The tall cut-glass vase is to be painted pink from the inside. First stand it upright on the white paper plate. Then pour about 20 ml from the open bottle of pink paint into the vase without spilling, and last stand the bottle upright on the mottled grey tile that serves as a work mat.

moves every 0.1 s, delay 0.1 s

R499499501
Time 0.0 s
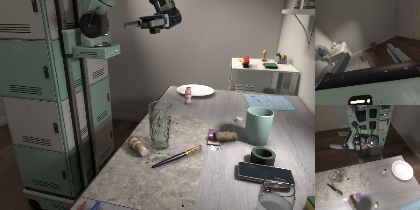C522 R481513482444507418418508557110e474436550

R500502499502499499500
R503507496505498498500
R506513491510495497500
R509518487514493496500
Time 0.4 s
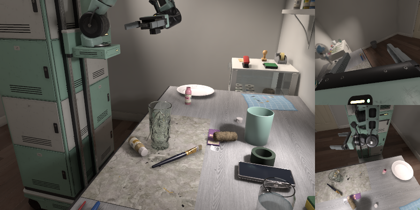C522 R482515481445511417417507556110e473436550

R510521485517492495500
R511523485518492495500
R511523485519492494500
R511523485519492494500
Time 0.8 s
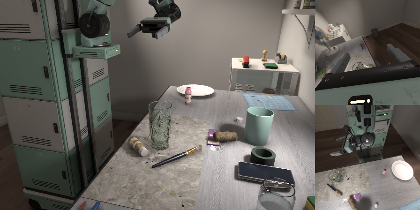C522 R486524475455533417412500548110e470434547

R511523485519491494500
R512523486518491494500
R511522487518491494500
R511522487518492494500
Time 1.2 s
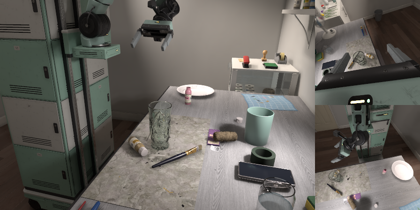C522 R491534468469559425407496535110e465433541

R511522487518492494500
R512522487518491494500
R512522487519491494500
R511521487519491494500
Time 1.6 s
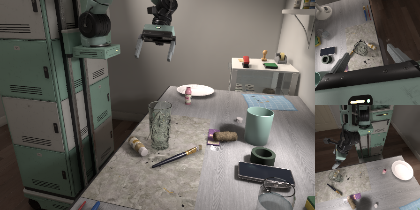C522 R496543463482577439403496524110e463433534

R511522487518492495500
R511523488518492495500
R510529486517492495500
R508538484515493495500
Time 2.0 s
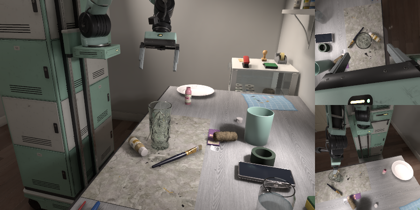C522 R500551458491589456401497514110e461436525

R505541484511495496500
R502536487506497498500
R500523492
R500511497
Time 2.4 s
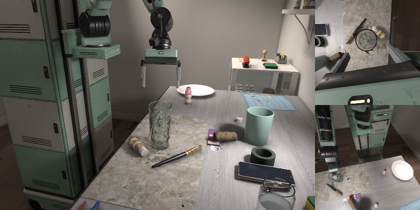C522 R502566452497595467400500508110e462444509

R499502501500500499500
R499499502
hold
hold
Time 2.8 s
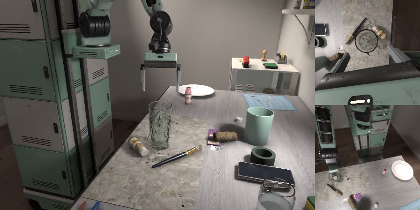C522 R502568452498595468400500507110e463446508

hold
R499498502
R499497502
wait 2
R500499501
hold
R500501500
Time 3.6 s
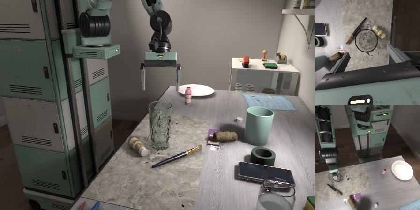C522 R502567452498595468400500507110e463446508

R499508495
R499516489
R498523485
R498526485500500501500
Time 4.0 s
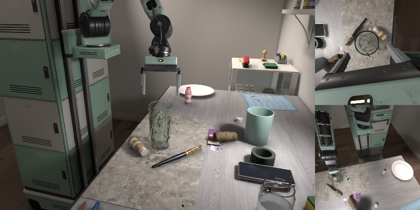C522 R502573448498595468400500507110e465450504

R498528487
R499528490
R499528491
R499525492
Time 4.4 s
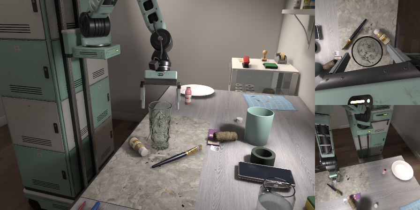C522 R502583444497595468400499507110e469457500

R499519494
R499512496
hold
hold
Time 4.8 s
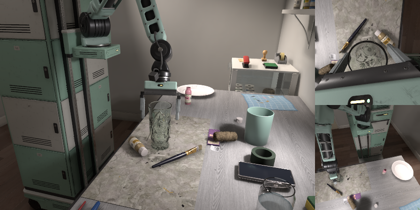C522 R501591441497595468400499507110e472463496

R500499501
hold
R499499501500500499460
R499498501500500499460
R499498501500500500460
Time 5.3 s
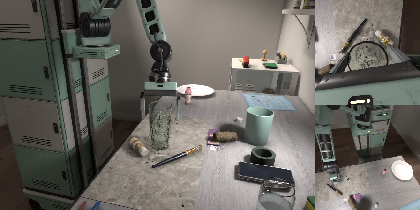C522 R501591441497595468400500507110e473464496

hold
hold
R499499501500500500460
R499499501500500500490
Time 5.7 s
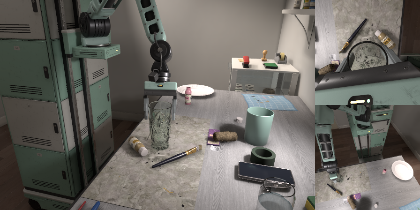C522 R501591441497595468400499507084e472464496

R499499501500500500490
R499499501500500500490
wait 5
R499497501
R499488501
R500476501
R500461501
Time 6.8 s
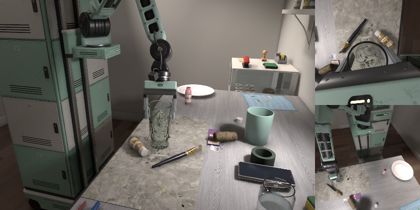C522 R501587441497595468400499507084e470461496

R500451502
R501445505499499499500
R504445511499498499500
R508450522500495500500
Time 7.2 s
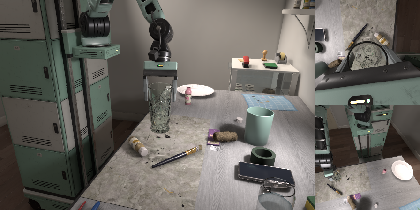C522 R502568443498595468400500506084e461450502

R511456533500493500500
R516468545500490500500
R519480553500488500500
R522491559500486500500
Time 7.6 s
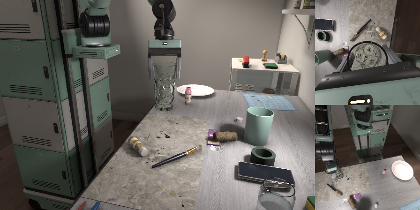C522 R507556455501595468400500496084e458442510

R522496561500486500500
R522499562500486500500
R522500561500486500500
R522500562500486500500
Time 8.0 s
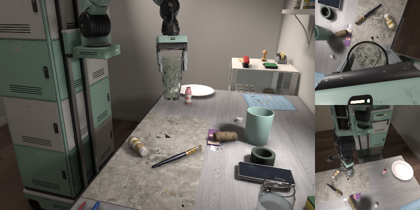C522 R516556481508595468403499475084e461436524

R522500561500487500500
R522500562501486500500
R521500562501486500500
R521500562500486500500
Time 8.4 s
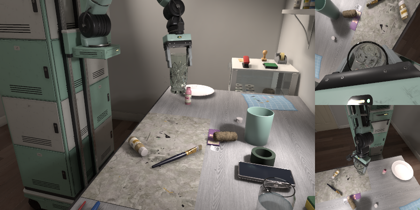C522 R525556505513595471410500457084e464434532

R521500562500486500500
R522500562500486500500
R522500562500486500500
R522500561500486500500
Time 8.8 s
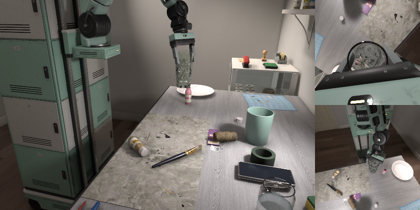C522 R533557526518595473418499443084e468435539

R522500562501486500500
R521500561501486499500
R521499562500486499500
R521500562500486500500e519511515
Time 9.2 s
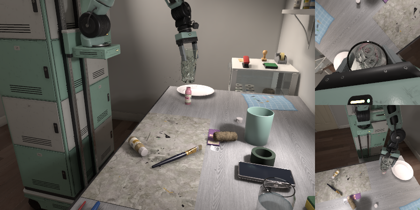C522 R541558549523595477430500429084e474437546

R522500562500486500500
R521500562501486500500
R521500562501486499500
R521502561500486499500
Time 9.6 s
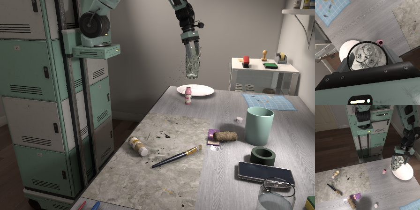C522 R551559576527595483446500416084e483443554

R520506559500486500500
R518516554500488500500
R515526547501490500500
R511538535500492499500
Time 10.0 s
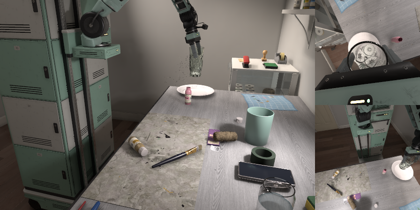C522 R559565597529595487461499408084e493452563

R507543523500495500500
R503540511500497500500
R500531504
R498519500
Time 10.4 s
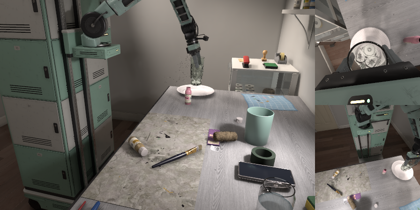C522 R561579603530595488466499406084e499461569

R498510500
hold
hold
hold
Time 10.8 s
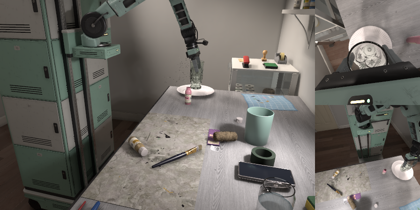C522 R561584603530595489466500406084e501464571

hold
hold
hold
R498498499
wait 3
R499505500
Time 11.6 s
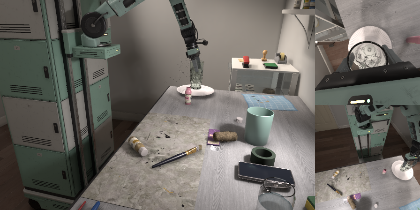C522 R560584603530595489466500406084e501464571

R499512500
R499515501
R499512501
R498508501
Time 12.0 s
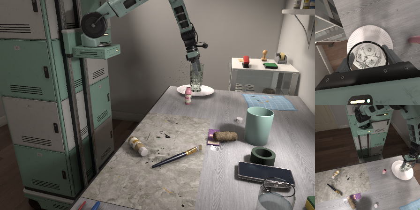C522 R560589603530595489466500406084e503468573

R499504500
hold
R499499500
hold
hold
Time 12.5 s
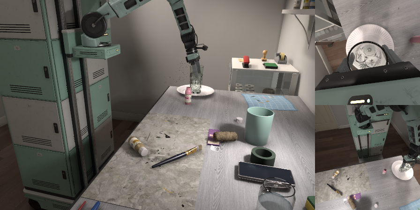C522 R560591603530595489466500406084e504469573

R499500500500500500526
hold
hold
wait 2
R499499501
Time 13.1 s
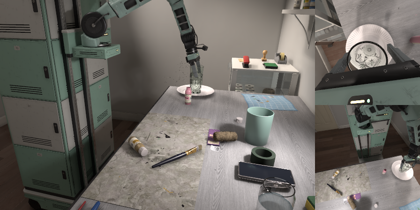C522 R560591603530595489466500406110e504469573

R497493501
R494484502e494489495
R491471504e489480492
R487460505e483473491
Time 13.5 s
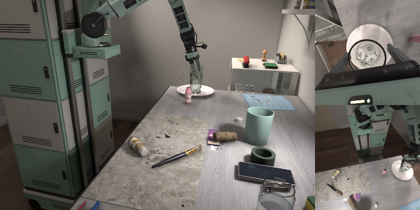C522 R559586603530595489466500406110e502465572

R484457501498502498500
R481462490496506495500
R480472480493510492500
R481484471492513490500
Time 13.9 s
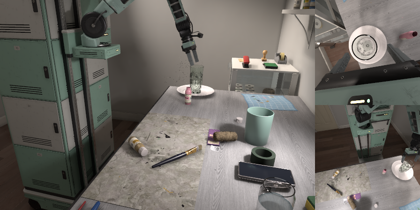C522 R553573602534593484461498408110e495455571

R482493467490515488500
R483497465490515487500
R483497466490515487500
R483496466490515488500
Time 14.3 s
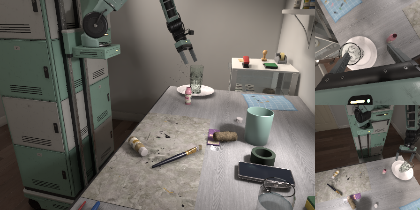C522 R546570587544582464442495419110e485448581

R482496466490515488500e498502512
R482496465490515488500
R482501465490515488500
R482509465490515488500
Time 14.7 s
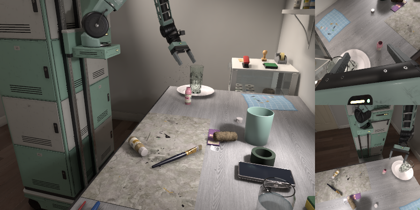C522 R540568575547571447428496431110e485449584

R484522469491513489500
R488536476493510492500
R493546485496506495500
R498550492498503498500
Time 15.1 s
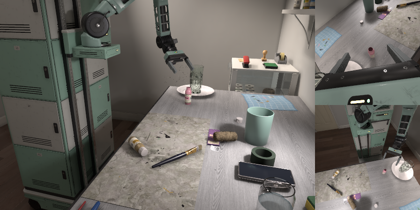C522 R535581564545558432417500444110e494464593

R500549496
R500546498
R500537499
R500524500
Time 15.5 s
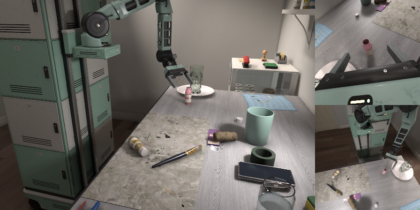C522 R535598563545557431417500445110e500477597

R500512500
R499504500
hold
hold
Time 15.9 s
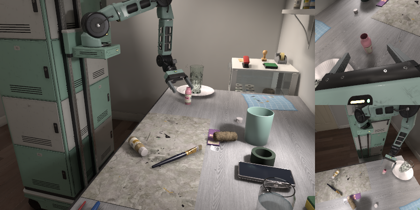C522 R535602562545557432417500445110e503484598

hold
R503504494500500500465
R508510487
R511514482
R512515481
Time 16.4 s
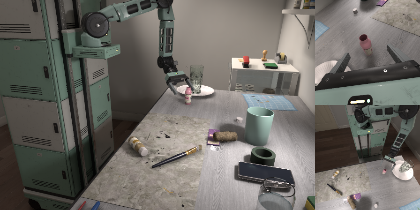C522 R537605559545557432417500445110e504485597

R512515480
R512515480500500499500
R510511485
R506508490e506509491
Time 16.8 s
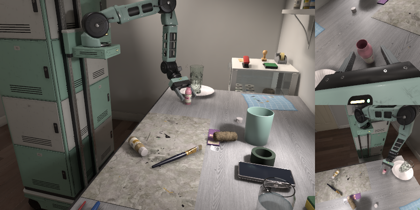C522 R542611552545557432417500445075e508492594

R502503496
hold
R500499500
hold
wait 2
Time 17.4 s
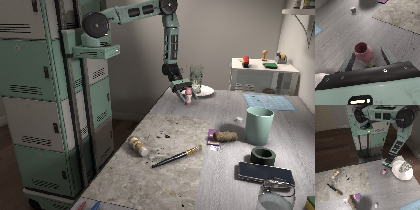C522 R543613550545557432417500445075e509494591

R499499500500500500460
R499499500500500500460
R499499500500500500460
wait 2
R499499501500500500460
R499499501500500500465
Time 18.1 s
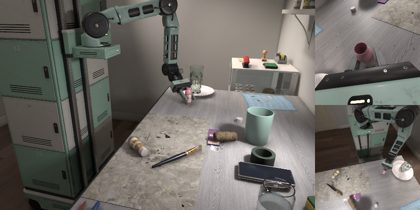C522 R543613550545557432417500445035e509494591

hold
hold
hold
hold
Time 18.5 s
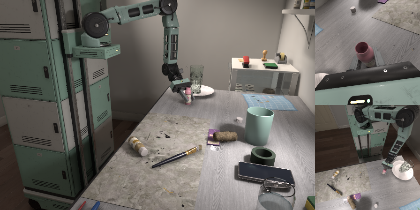C522 R543613550545557432417500445033e509494591

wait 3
R500489500
R500477500
R500461500
R499452501
R500446503500499500500
